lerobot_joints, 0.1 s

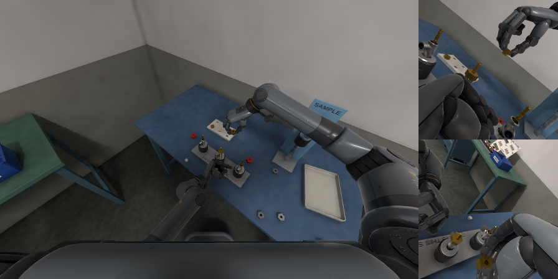R joints 45 52 -43 100 92 -70 -44, 563 -115 202, 2 -1 -100, 4 100 -1, 17, tips 16 29 123, 25 63 125, 6 62 124, -14 43 56. L joints -15 12 -42 107 38 -12 41, 425 -92 92, 9 -96 -26, -100 -9 0, 0, tips 23 -44 81, 24 -47 124, 6 -44 75, -13 -40 67. Torso joints 798. Base. Head 0 52. Camera 125 0 696, 62 0 -79, 0 -100 0
{"right_j1.pos": 45.0, "right_j2.pos": 51.7, "right_j3.pos": -42.8, "right_j4.pos": 99.9, "right_j5.pos": 92.1, "right_j6.pos": -70.0, "right_j7.pos": -44.2, "right_grip.pos": 17, "right_thumb_x.pos": 16.0, "right_thumb_y.pos": 29.1, "right_thumb_z.pos": 123.3, "right_index_x.pos": 24.9, "right_index_y.pos": 62.8, "right_index_z.pos": 125.0, "right_middle_x.pos": 5.6, "right_middle_y.pos": 61.8, "right_middle_z.pos": 124.4, "right_ring_x.pos": -13.6, "right_ring_y.pos": 43.0, "right_ring_z.pos": 56.5, "left_j1.pos": -15.3, "left_j2.pos": 12.1, "left_j3.pos": -41.8, "left_j4.pos": 106.9, "left_j5.pos": 38.3, "left_j6.pos": -12.4, "left_j7.pos": 41.0, "left_grip.pos": 0, "left_thumb_x.pos": 23.4, "left_thumb_y.pos": -44.0, "left_thumb_z.pos": 80.6, "left_index_x.pos": 23.5, "left_index_y.pos": -47.5, "left_index_z.pos": 123.9, "left_middle_x.pos": 5.6, "left_middle_y.pos": -44.0, "left_middle_z.pos": 75.3, "left_ring_x.pos": -13.1, "left_ring_y.pos": -40.1, "left_ring_z.pos": 66.7, "t1.pos": 798.1, "forward.pos": 0.0, "left.pos": 0.0, "turn_left.pos": 0.0, "pan.pos": 0.0, "tilt.pos": 51.9}

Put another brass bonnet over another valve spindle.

{"right_j1.pos": 46.2, "right_j2.pos": 51.3, "right_j3.pos": -42.2, "right_j4.pos": 98.4, "right_j5.pos": 101.3, "right_j6.pos": -82.2, "right_j7.pos": -63.8, "right_grip.pos": 2, "right_thumb_x.pos": 19.9, "right_thumb_y.pos": 53.4, "right_thumb_z.pos": 114.8, "right_index_x.pos": 23.9, "right_index_y.pos": 48.0, "right_index_z.pos": 120.1, "right_middle_x.pos": 5.6, "right_middle_y.pos": 50.6, "right_middle_z.pos": 119.5, "right_ring_x.pos": -13.5, "right_ring_y.pos": 42.8, "right_ring_z.pos": 56.5, "left_j1.pos": -15.3, "left_j2.pos": 12.1, "left_j3.pos": -41.8, "left_j4.pos": 106.9, "left_j5.pos": 38.4, "left_j6.pos": -12.4, "left_j7.pos": 41.1, "left_grip.pos": 0, "left_thumb_x.pos": 23.3, "left_thumb_y.pos": -43.8, "left_thumb_z.pos": 79.9, "left_index_x.pos": 23.5, "left_index_y.pos": -46.5, "left_index_z.pos": 123.9, "left_middle_x.pos": 5.6, "left_middle_y.pos": -43.6, "left_middle_z.pos": 75.5, "left_ring_x.pos": -13.0, "left_ring_y.pos": -40.2, "left_ring_z.pos": 66.6, "t1.pos": 798.1, "forward.pos": 0.0, "left.pos": 0.0, "turn_left.pos": 0.0, "pan.pos": 0.0, "tilt.pos": 51.9}
